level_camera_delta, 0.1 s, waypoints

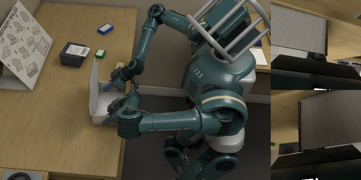R -109 1157 1136, -70 71 5, -4 3 -100, 10. L -102 1161 920, -62 78 3, -5 0 -100, 9. Base. Camera 2050, 2 72 70, 100 -3 0

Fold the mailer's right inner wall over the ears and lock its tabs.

R491503522507503501498 L492501523501502498497 B500500500
